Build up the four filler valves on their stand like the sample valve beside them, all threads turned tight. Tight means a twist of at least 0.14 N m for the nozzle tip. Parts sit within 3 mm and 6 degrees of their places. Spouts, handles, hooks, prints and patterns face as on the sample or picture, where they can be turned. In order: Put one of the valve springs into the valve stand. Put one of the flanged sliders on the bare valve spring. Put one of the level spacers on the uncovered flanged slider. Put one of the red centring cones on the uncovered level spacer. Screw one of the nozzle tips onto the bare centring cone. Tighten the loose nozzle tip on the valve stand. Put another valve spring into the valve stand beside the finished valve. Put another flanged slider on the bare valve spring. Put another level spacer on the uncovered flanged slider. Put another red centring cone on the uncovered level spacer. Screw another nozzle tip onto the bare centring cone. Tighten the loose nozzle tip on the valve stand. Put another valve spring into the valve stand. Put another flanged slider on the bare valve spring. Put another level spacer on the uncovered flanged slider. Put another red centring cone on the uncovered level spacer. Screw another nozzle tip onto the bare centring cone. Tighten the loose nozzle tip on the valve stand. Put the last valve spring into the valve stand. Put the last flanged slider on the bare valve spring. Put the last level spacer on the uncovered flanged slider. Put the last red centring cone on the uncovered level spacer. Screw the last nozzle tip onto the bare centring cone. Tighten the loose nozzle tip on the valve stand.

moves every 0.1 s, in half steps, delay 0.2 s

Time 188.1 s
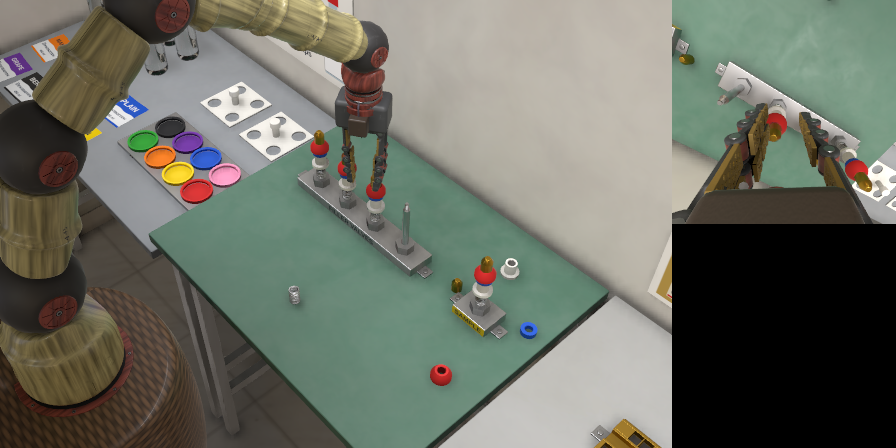C547 R503759519500600500400500510037e436628461

R445530439499384501500
R447534440500382500500
R448536439499382499500
R450538440499384499500
R450540443499386501500
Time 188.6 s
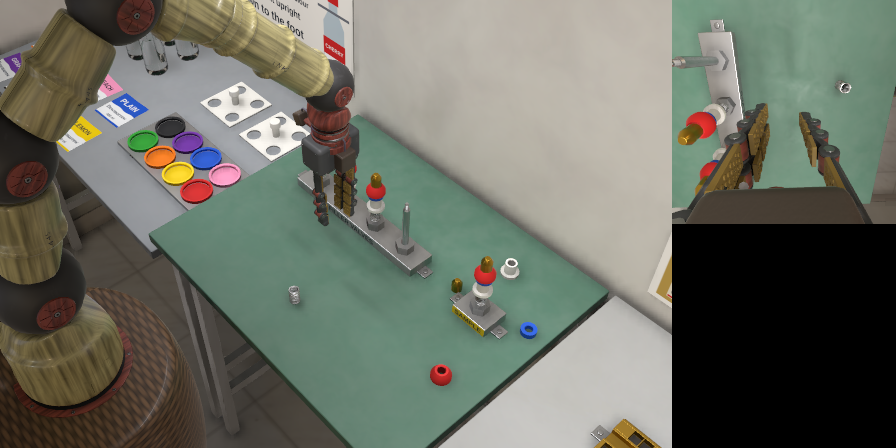C547 R488767504500600501440501420037e429624454

R451544444499390501500
R455548446500398500500
R458552452499410499500
R464554457499422499500
R476544473500444500500
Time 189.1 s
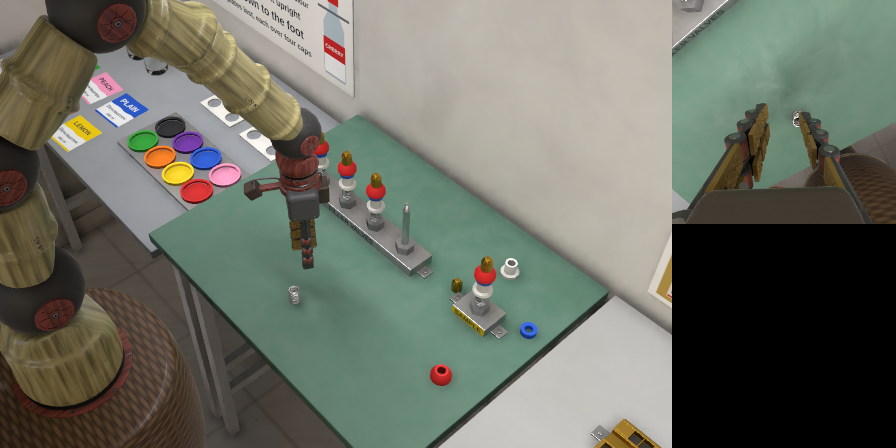C547 R476779489500600501533501406037e427625451

R487530484499468501500
R496512493500486500500
hold
R500496497500500500500
hold
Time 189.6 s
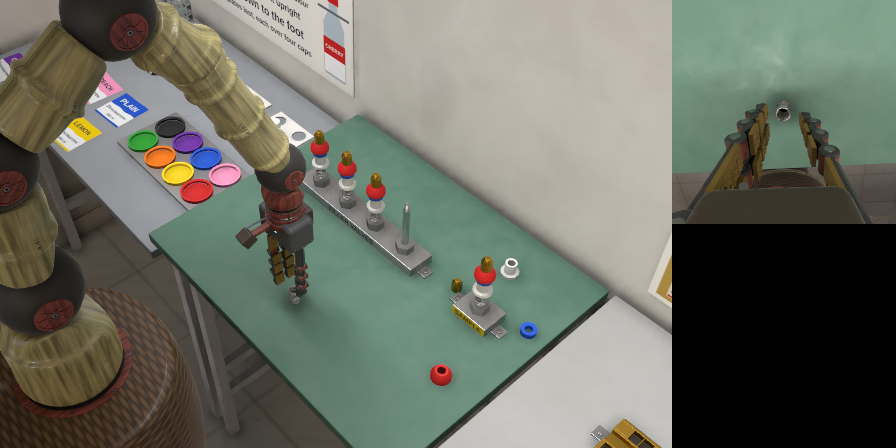C547 R471788485500600500564500423037e430628453

hold
R499498499
hold
R499498499
hold
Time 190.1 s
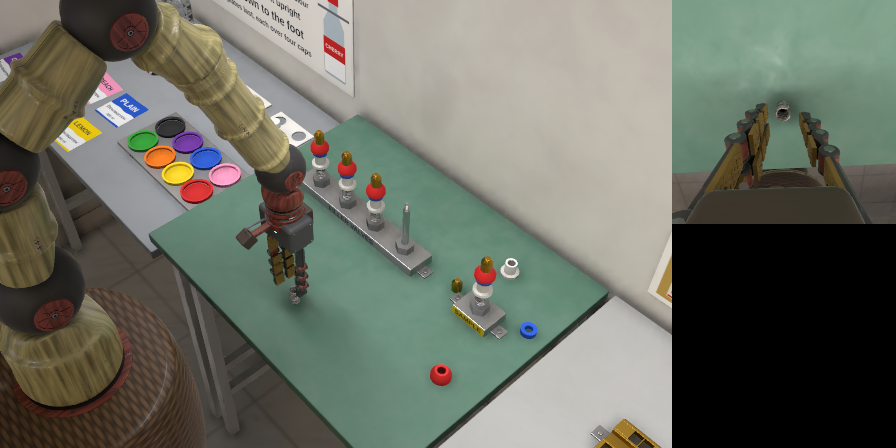C547 R471788485500600500564500423037e430628453

hold
R500524500
R501546501500500500463
R500546500
R501524499
R499508496
hold
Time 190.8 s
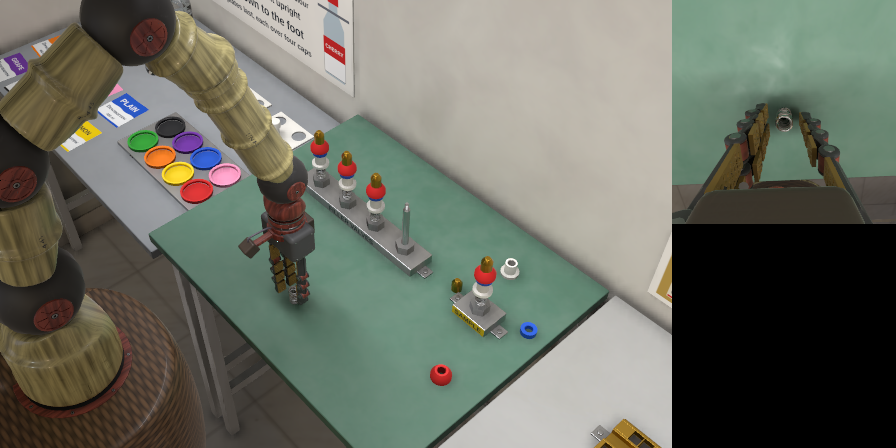C547 R472796485500600499564500423035e435633457

hold
hold
hold
hold
hold
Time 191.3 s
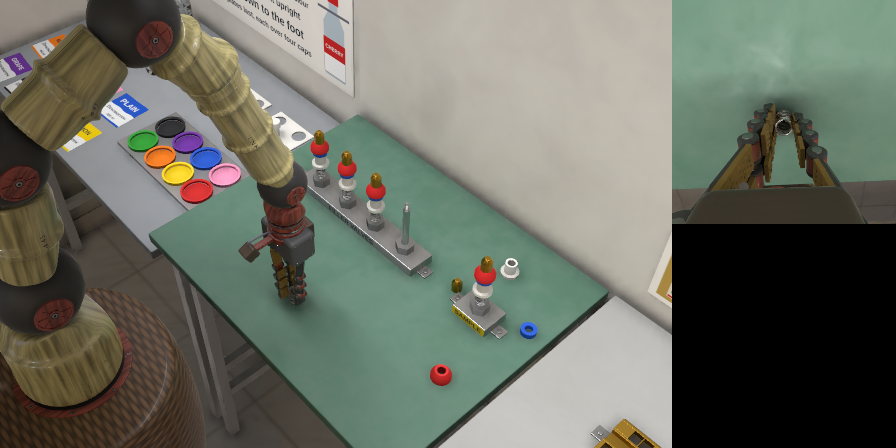C547 R471797485500600500564500423019e435633457

R504480501
R513462504
R534440514
R551428523
R565424532
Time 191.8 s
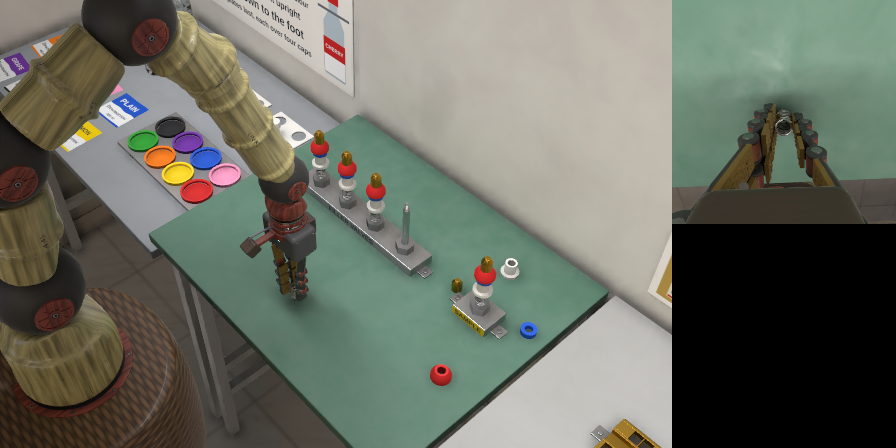C547 R473793486500600500564500423019e434631456

R570430535
R575434536
R576436535
R577438536
R576440537
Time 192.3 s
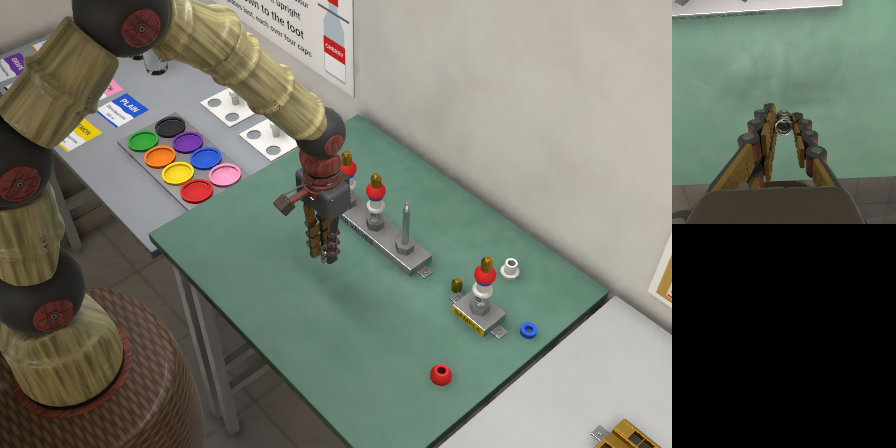C547 R489776494499600500564500423019e434627454

R579444540
R580448539
R583452539
R580458539
R563470530
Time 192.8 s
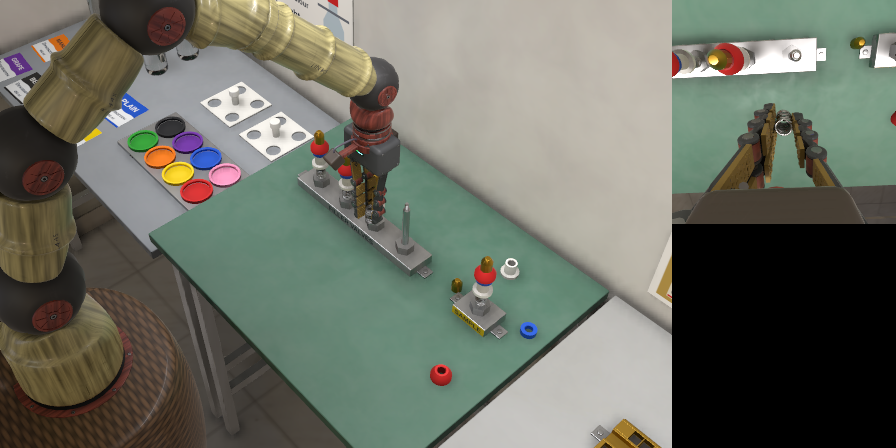C547 R512760506499600500564500423019e443630458

R542484520
R520492509
Re513498510
hold
hold
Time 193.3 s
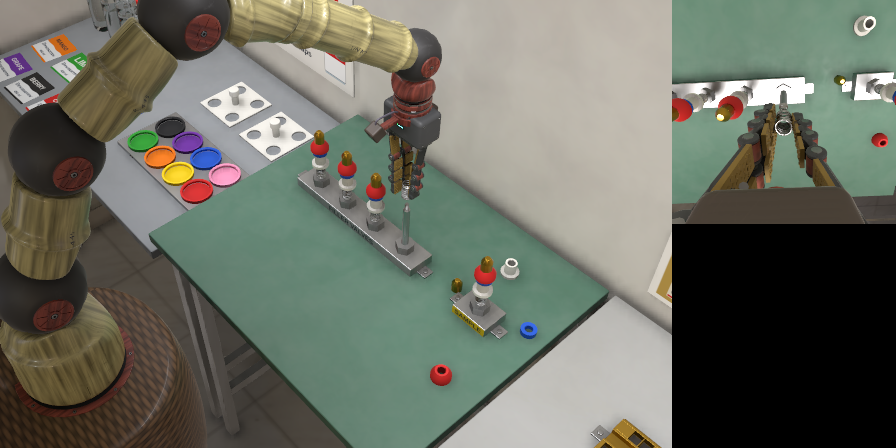C547 R525755512500600500564500423019e448633461

R499506499
R497516497
R497524497
R497528497
R499530499
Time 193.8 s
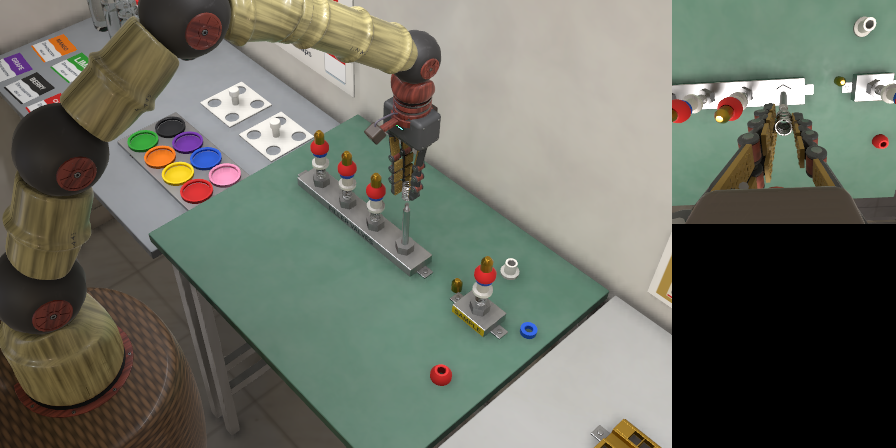C547 R525758512500600500564500423019e449634462

R499530499
R499534499
R499542499
R497560497
R497570497
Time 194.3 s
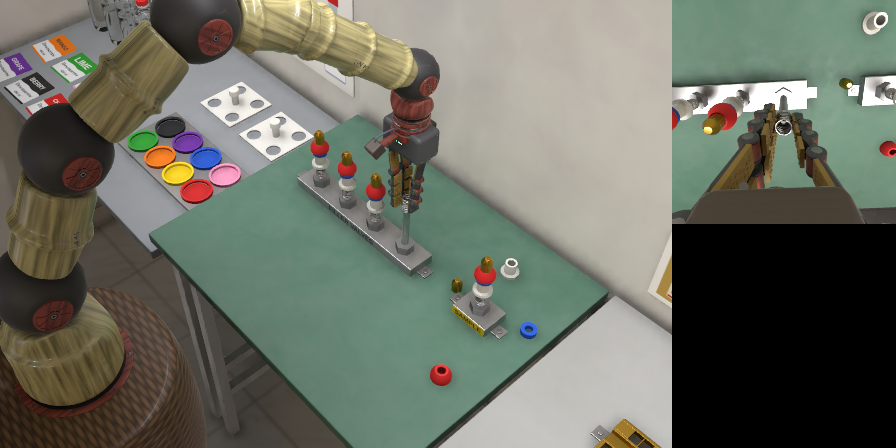C547 R525766512500600500564500423019e452637463

R497572497
R499562499500500500510
R499544499
R499526499
R499508499
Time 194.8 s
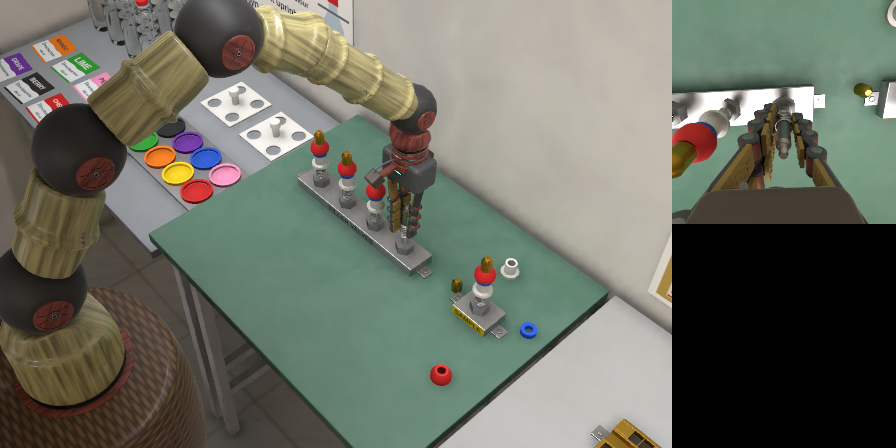C547 R525783512500600500564500423019e457646467

hold
hold
hold
hold
hold
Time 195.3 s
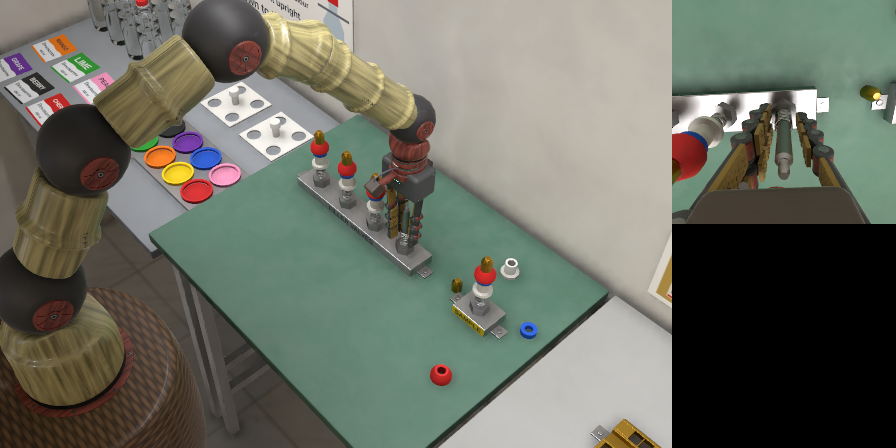C547 R525787512500600500564500423029e459648468

R497478497501500499514
R497454497
R499420499
R499402499
R501398499
R509414494499500501500
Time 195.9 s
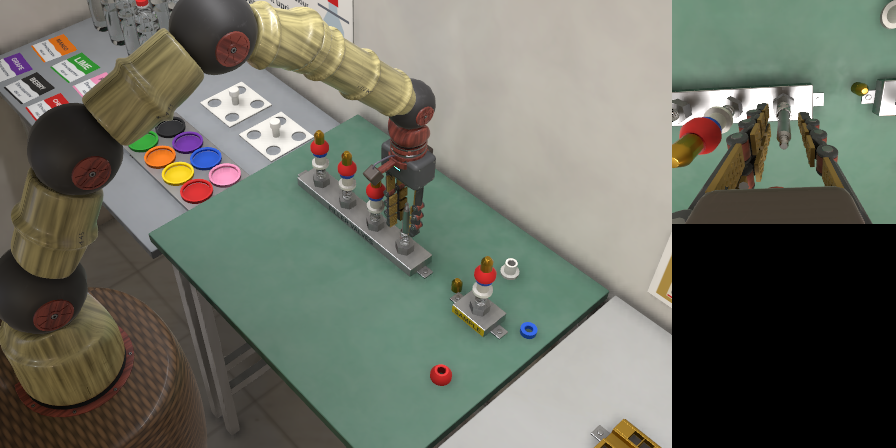C547 R525776512501600500564500423039e455643466

R541448488499502501500
R575484482499504501500
R595514477499508501500
R602528475500510500500
R599536473501510499500
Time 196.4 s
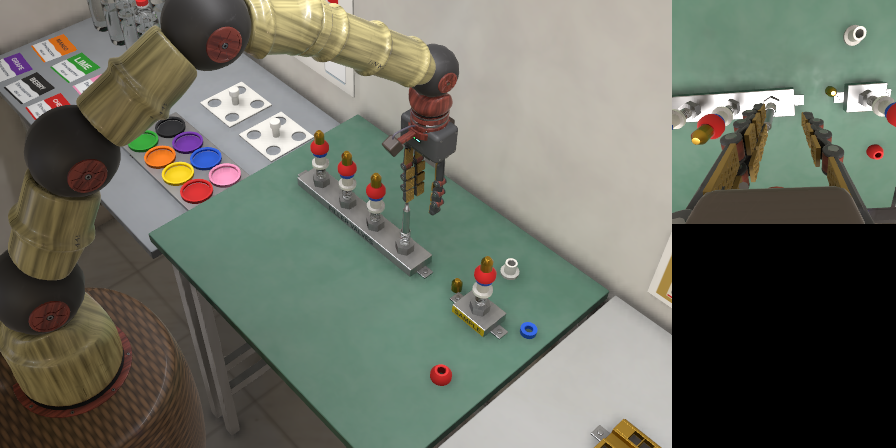C547 R538763509500600499562500421043e459642463

R595542474501510499500
R591548475500510497500
R588556478500510497500
R582564481500510497500
R572568482500508497500
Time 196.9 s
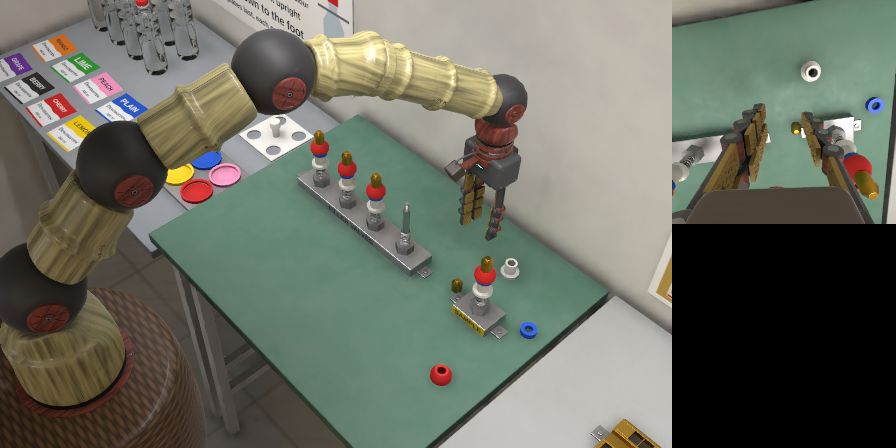C547 R563775503499600500554500416043e477661463

R550560488500506497500
R526544492
R509520497501502496500
hold
R496496501
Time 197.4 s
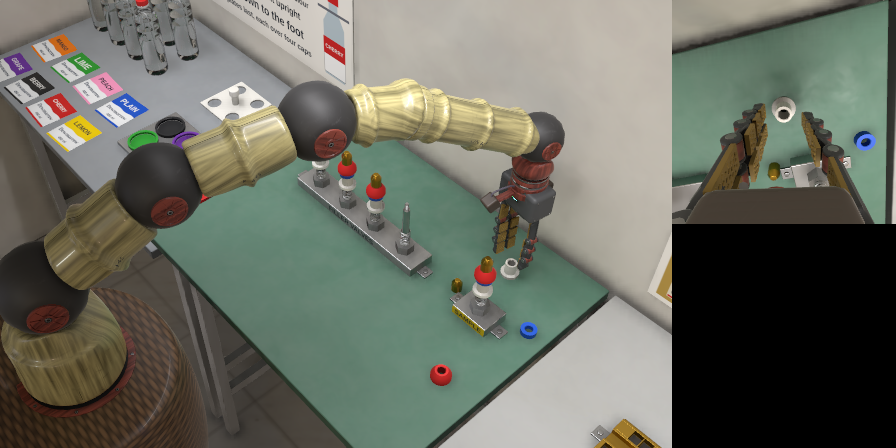C547 R576789500499600500550500414043e486677462

hold
hold
hold
hold
R496494501
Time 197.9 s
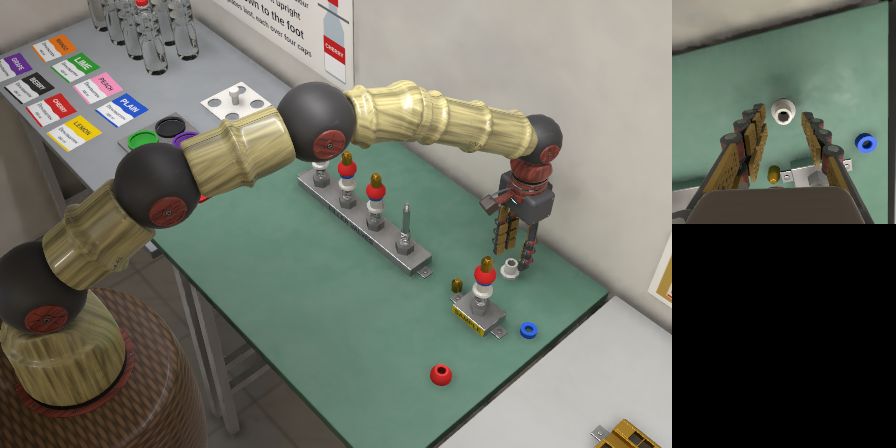C547 R576790500500600500550500413043e486677462

hold
hold
hold
R496520499
R496542499500500500460
R494544497500500500460
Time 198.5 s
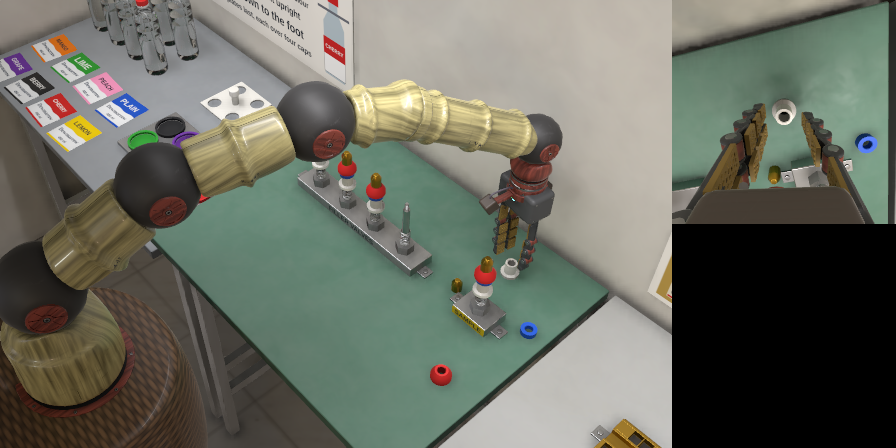C547 R576791500500600500550500413043e486678463

R497522500500500500460
R496504499
R494498500500500500460
hold
R497496500
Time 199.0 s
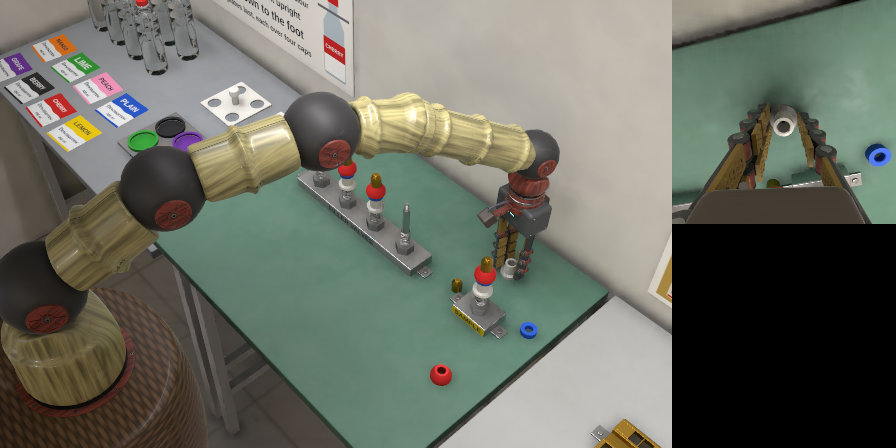C547 R575798500500600500550500413029e487682463

hold
hold
hold
hold
hold
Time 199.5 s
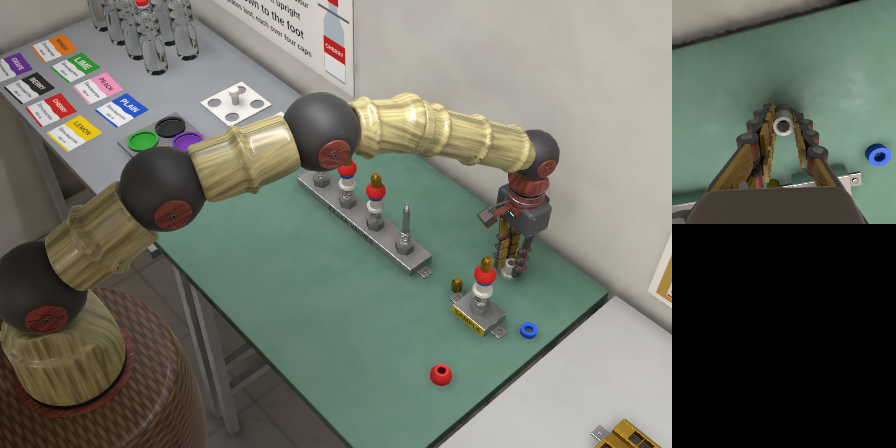C547 R575798500500600500550500413021e487682463

R496496499
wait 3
R490476501
R482454504500498500500
R465424507501496499500
R445412509500494500500
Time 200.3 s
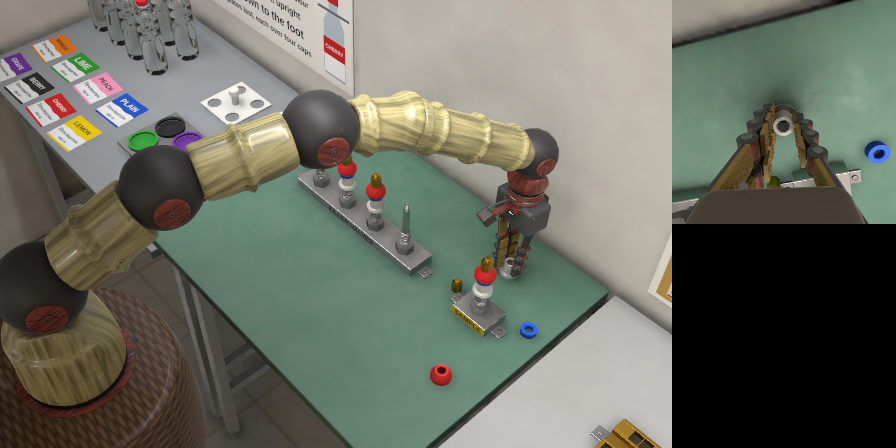C547 R575795500500600500550500413021e487681463

R432406514500492500500
R425412518499490501500
R418420519499490501500
R414424520499490501500
R408432520500490503500
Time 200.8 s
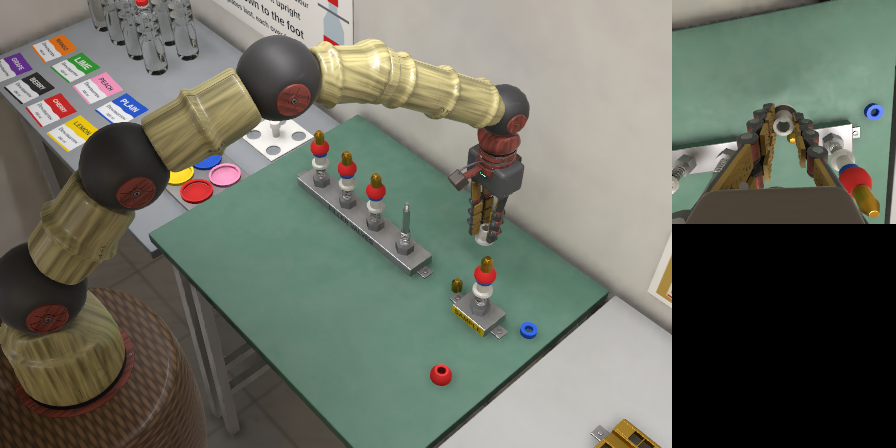C547 R557772504501600500557500418021e471654462

R404438522500490503500
R398452522500492503500
R399464523499492501500
R416482521
R440494514500496503500
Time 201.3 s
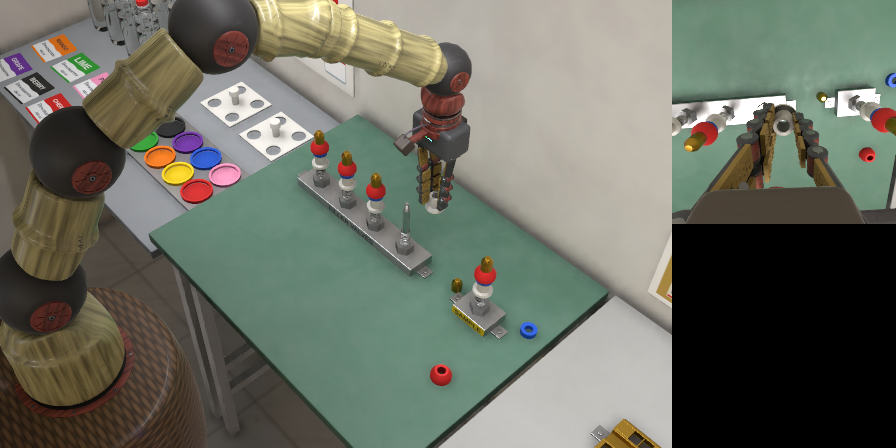C547 R532758510501600500563500422021e453637461

R470500504500498503500
hold
hold
hold
hold
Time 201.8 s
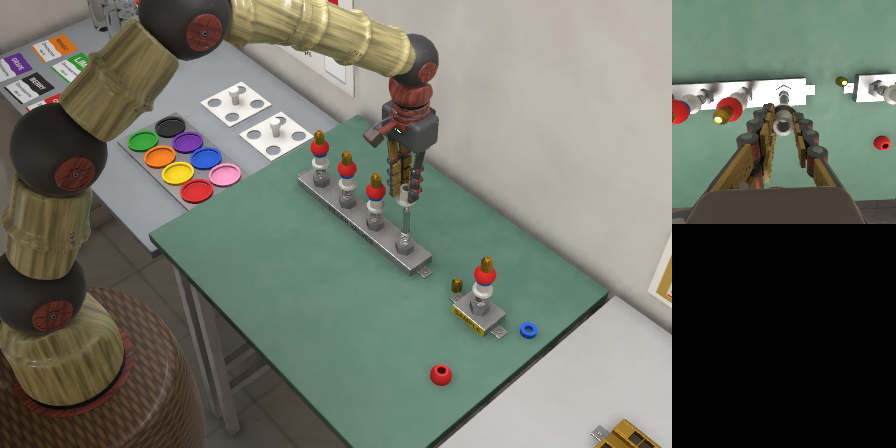C547 R525758512500600500564500423021e449634462

hold
R499496499
hold
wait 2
R500506497
R501516496
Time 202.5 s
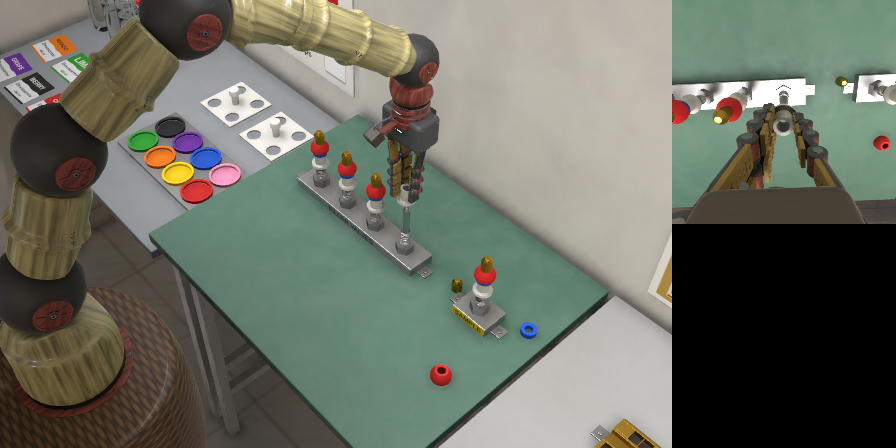C547 R525758512500600500564500423021e449634462

R500526497
R500530497
R497536497
R499542499
R499554496
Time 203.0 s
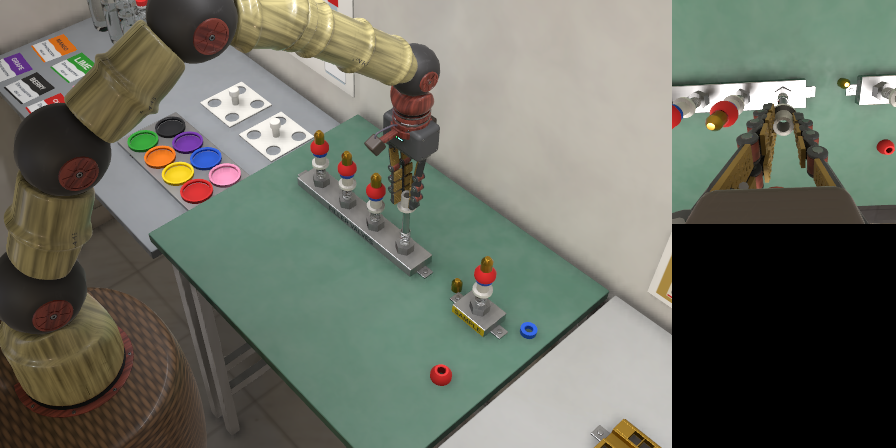C547 R525764512500600500564500423021e451637463

R499560496500500500511
R499548496
R499530496
R497510497
hold
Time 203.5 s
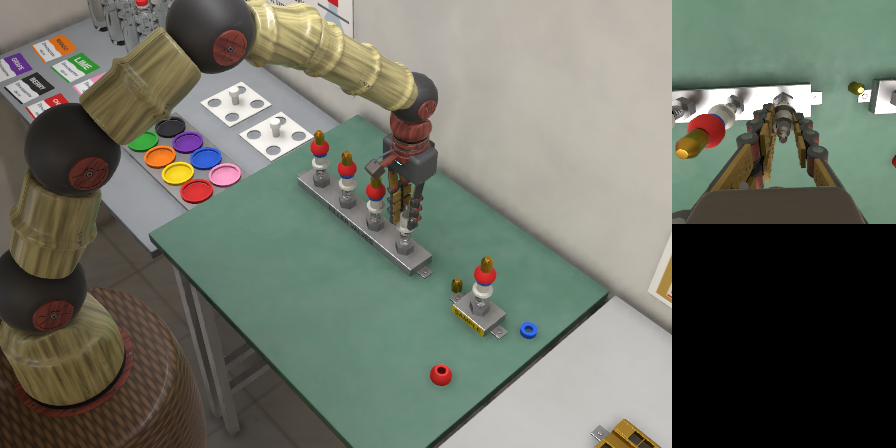C547 R525778512500600500564500423024e456643466

R500496500
hold
hold
hold
hold
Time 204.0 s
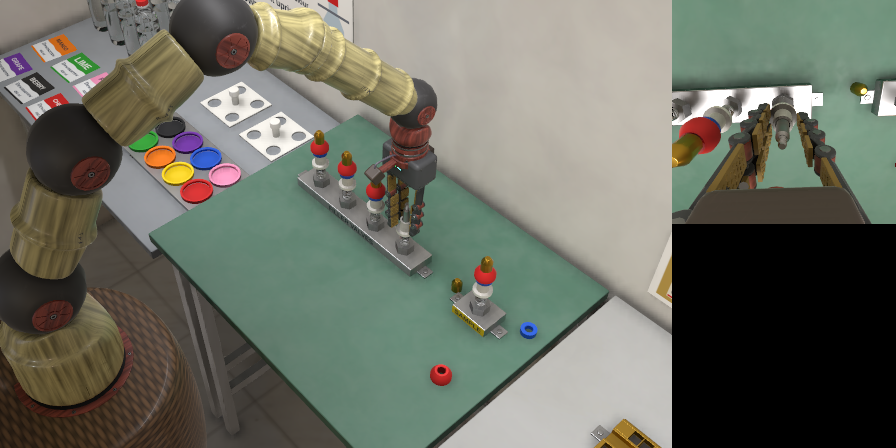C547 R525779512500600500564500423032e456643466

R497474497500500500515
R497450497
R499420499
R501410493
R526422475500504500500
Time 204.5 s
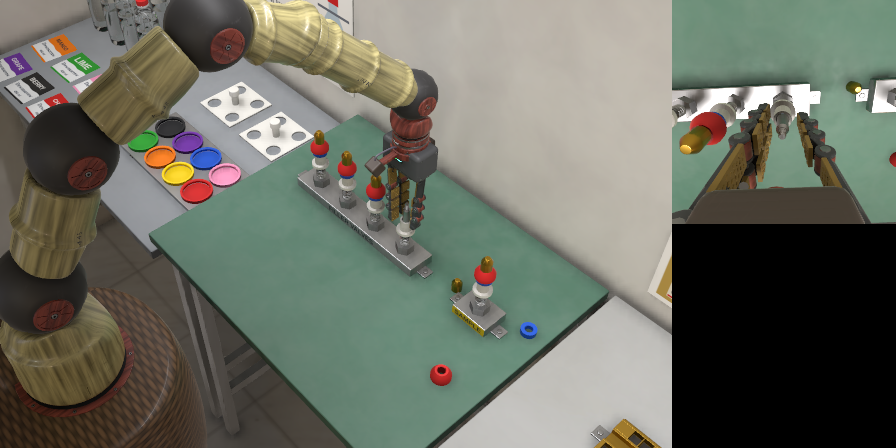C547 R525770511500600500564500423034e453639464

R553448451500508500500
R576464434499512501500
R584468426499516501500
R586468422500518500500
R584472420501518499500
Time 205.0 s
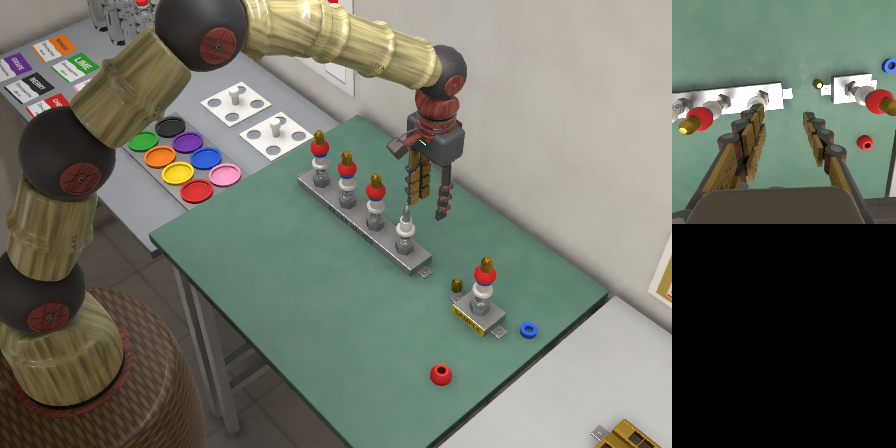C547 R539756500500600500558500418047e456637457

R584480420500518497500
R584494423499520499500
R584512426499522499500
R581526429499520499500
R573550434499520499500
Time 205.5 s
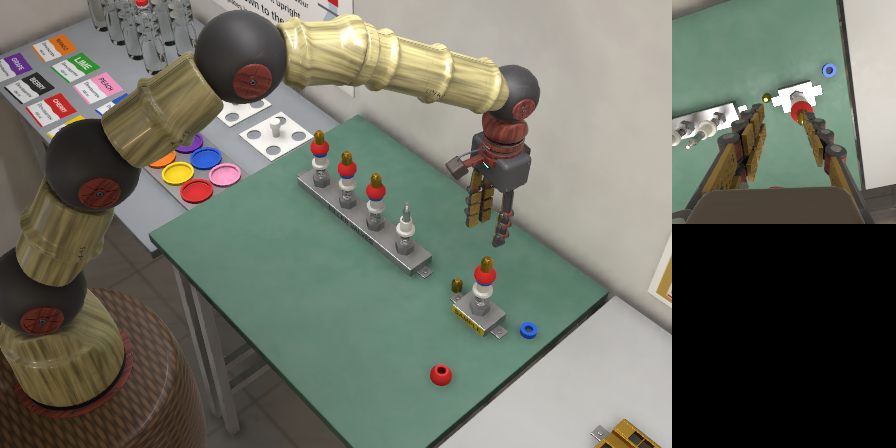C547 R562753479500600501542501409047e469644448

R560570444499520499500
R543592458499520499500
R530600471500518497500
R516610485500516497500
R507608493500514497500
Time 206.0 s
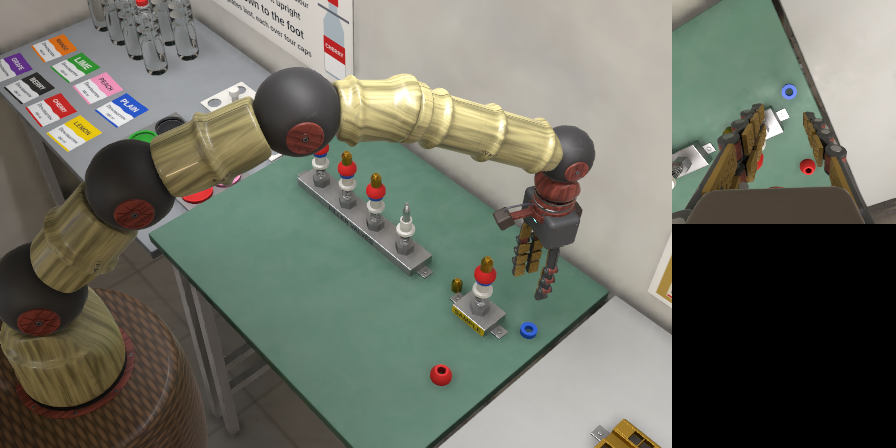C547 R577774465499600500526501403047e483662444

R499590499500510497500
R496562501500506497500
R496528501500504497500
hold
hold
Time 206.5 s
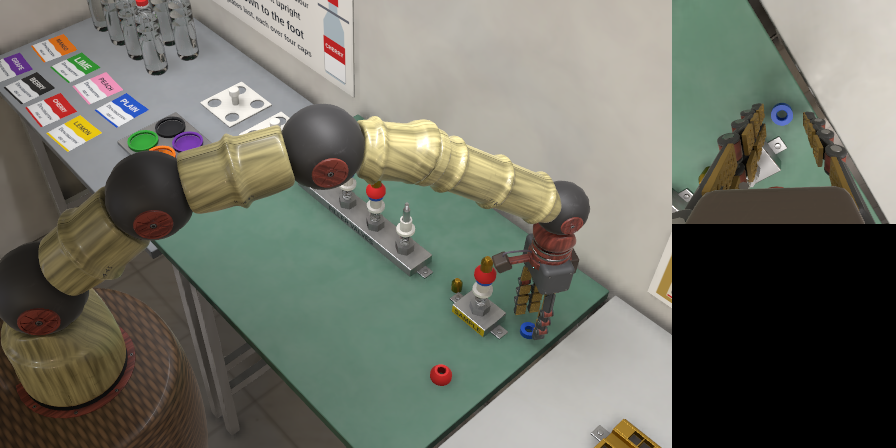C547 R579794464499600500518500402047e488672444

R496496501
hold
hold
R497498503
hold
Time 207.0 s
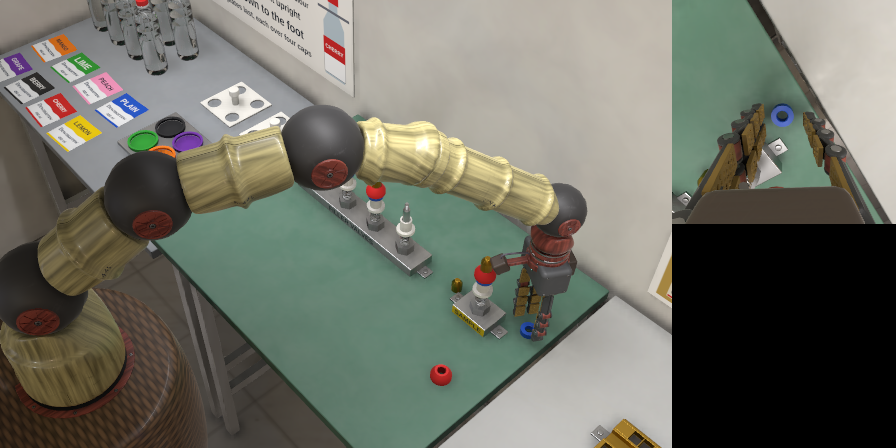C547 R579794464500600500517500401047e488673444

hold
hold
R496510501
R494524500500500500460
R494526500500500500460
R497512500500500500460
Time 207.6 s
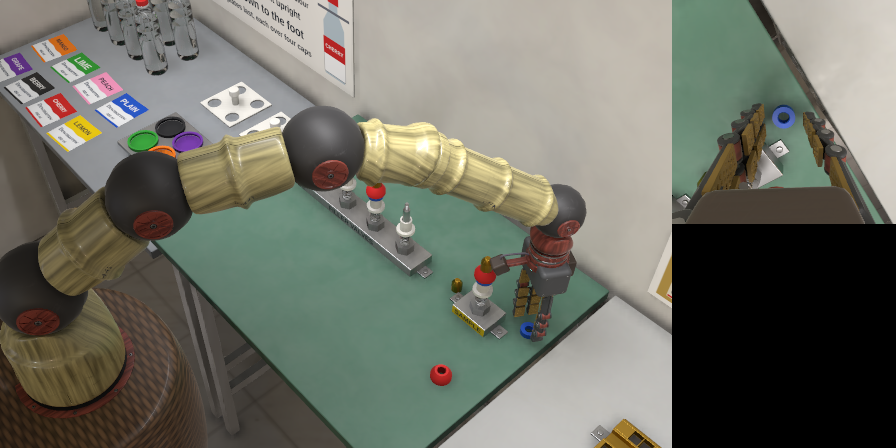C547 R578797465500600500517500401047e489675445

R496502501
R496496501500500500460
R497494500500500500464
hold
hold
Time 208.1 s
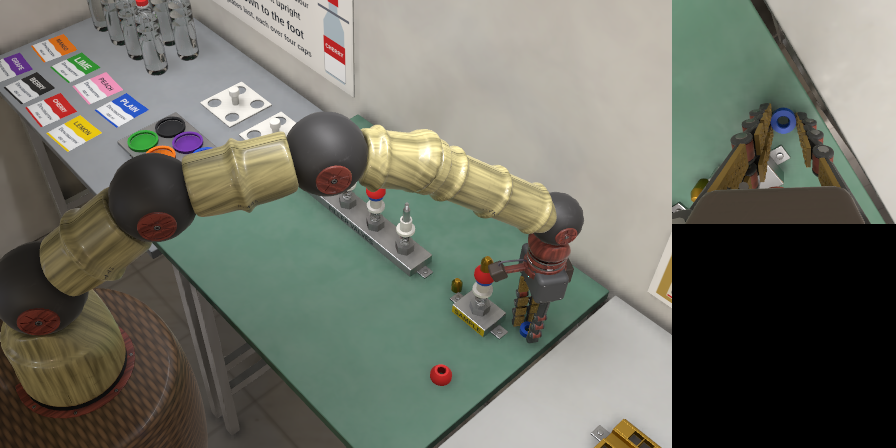C547 R578799465500600500517500401028e489676445

hold
hold
hold
R496496499
hold
R496494499
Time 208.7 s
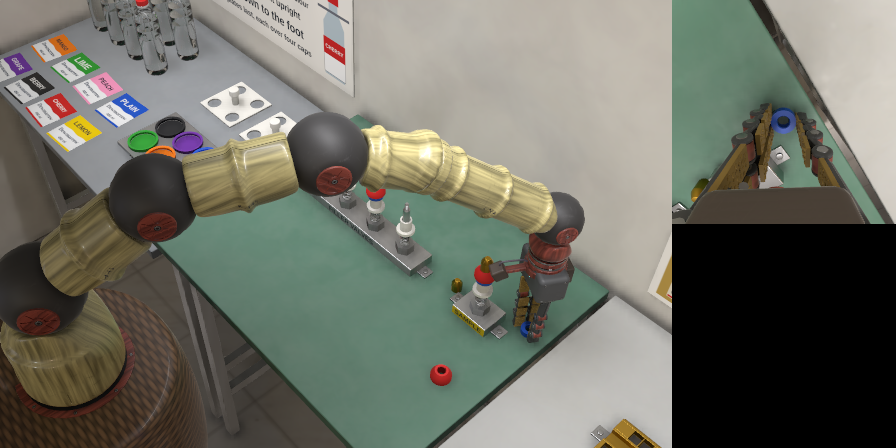C547 R578799465500600500517500401028e489676445

hold
hold
R496476501
R496450501499498499500
R494416503499492499500
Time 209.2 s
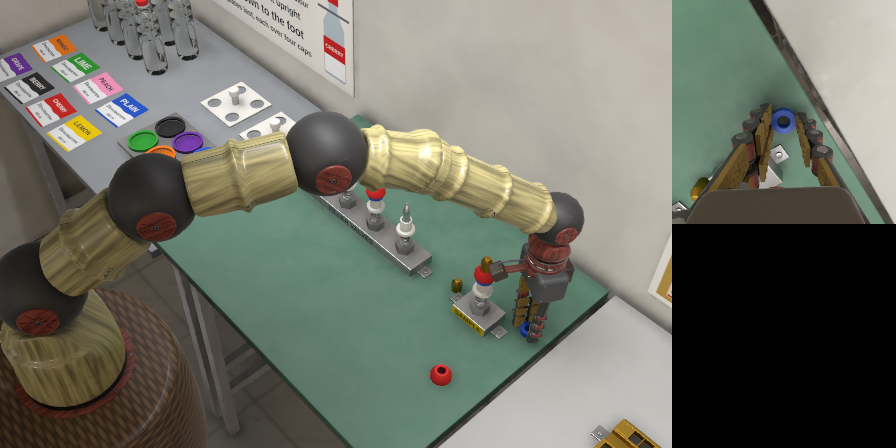C547 R578799465499600500517500401028e489675445

R490396504500488500500
R486384508500486500500
R482384513501486501500
R472390522500484503500
R460396534499482501500
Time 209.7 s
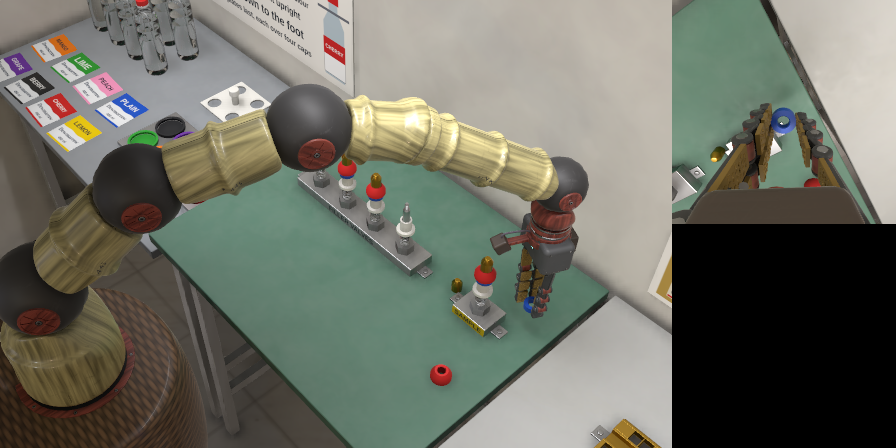C547 R577779466501600500524500403028e483663444

R443412548499480501500
R432430559500480500500
R420456567500480500500
R415476573500480503500
R412492576500480503500
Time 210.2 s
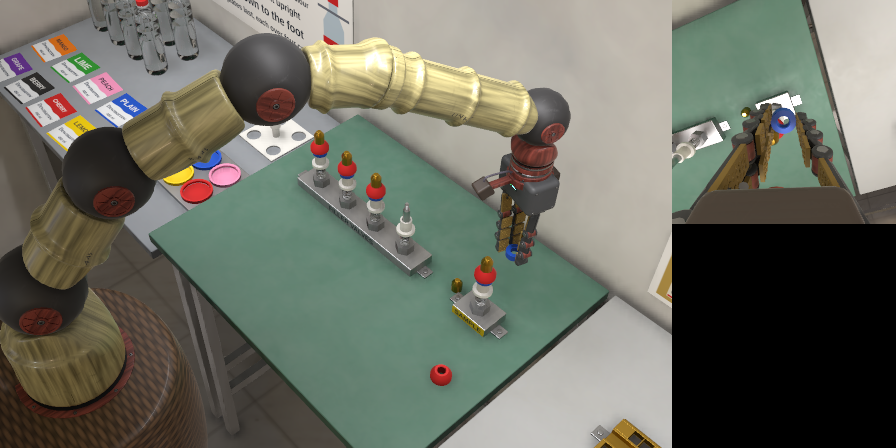C547 R566755475501600500540500408028e471646447

R413502574501482501500
R413510574501482501500
R412516573501484501500
R413520574500484500500
R417520570500486500500
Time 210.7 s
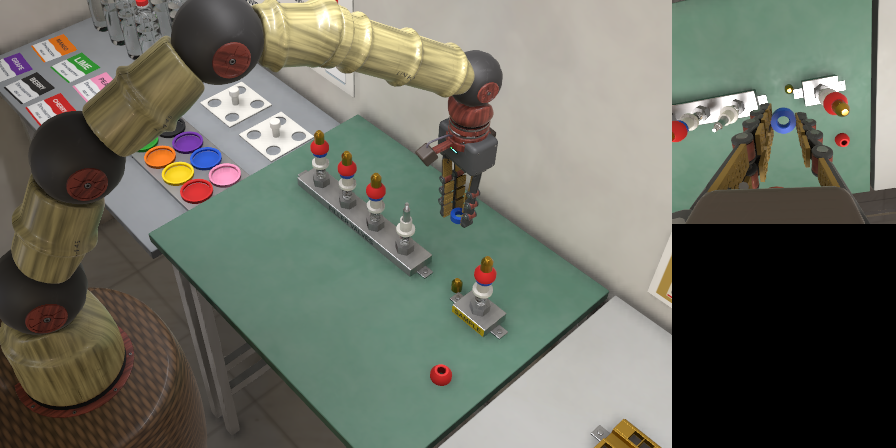C547 R542754497500600500557500418028e455636456

R433516555501490501500
R454512536501494501500
R476506515
R493498504
hold
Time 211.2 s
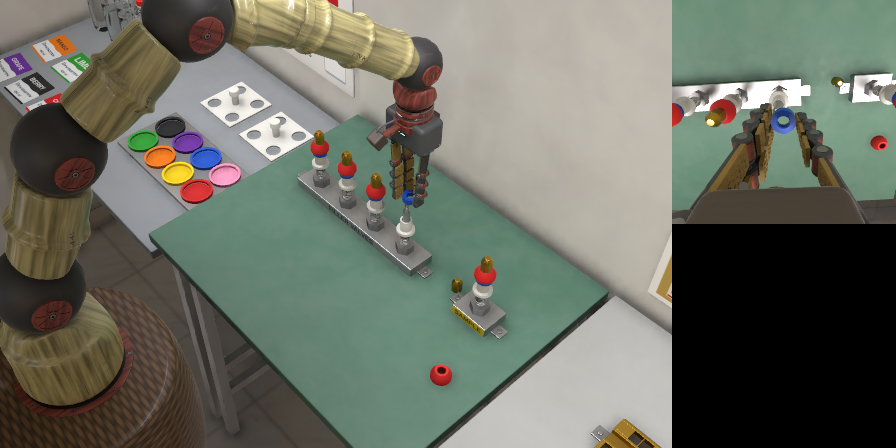C547 R525759512500600499564499423028e449635462

hold
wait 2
R500498497
hold
hold
R500496497
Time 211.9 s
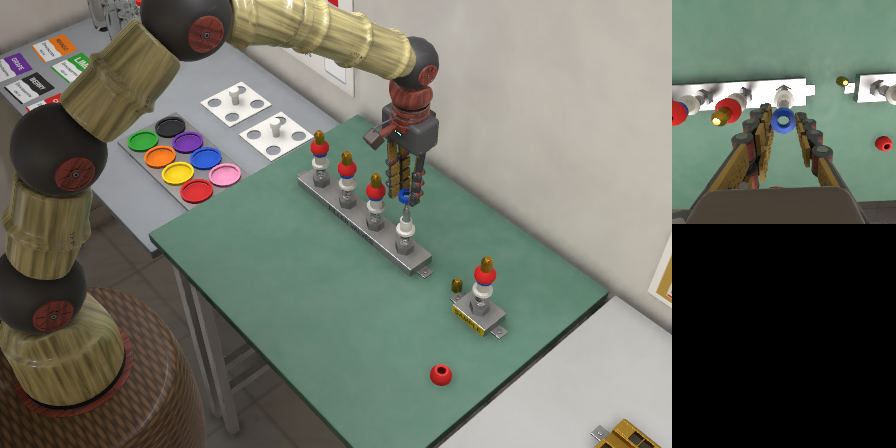C547 R525759512500600500564500423028e449635462

hold
hold
R499506499
R499518499
R499528499
R500532497
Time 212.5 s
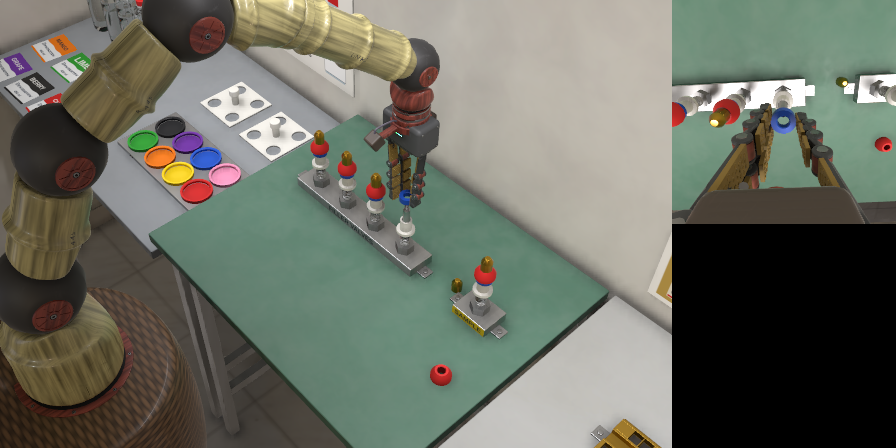C547 R525761512500600500564500423028e450636462

R499536496
R497538497500500500511
R497536497
R499532496
R499514496
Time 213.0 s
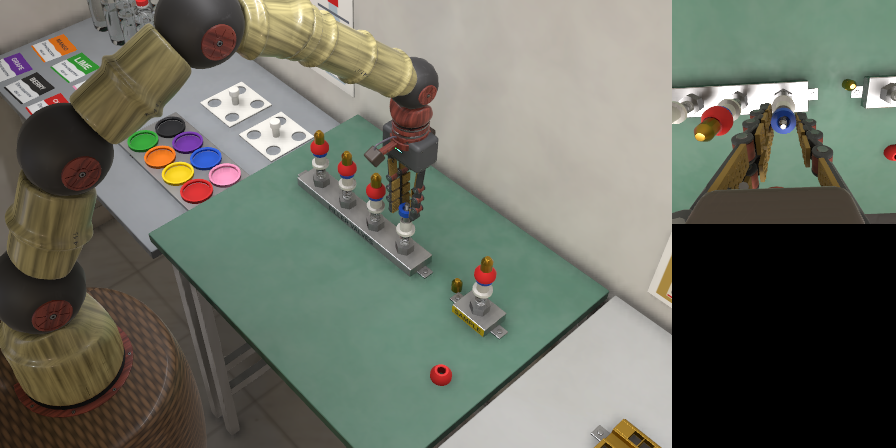C547 R525770512500600500564500423028e452639464

hold
R499494499
hold
hold
hold
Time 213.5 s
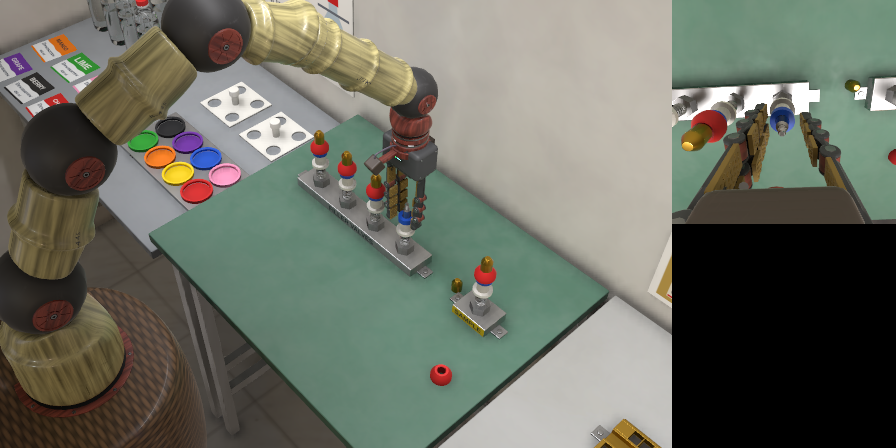C547 R525773511500600500564500423039e454641465

R499476499500500500516
R499454496
R500438489
R502442473
R509462441
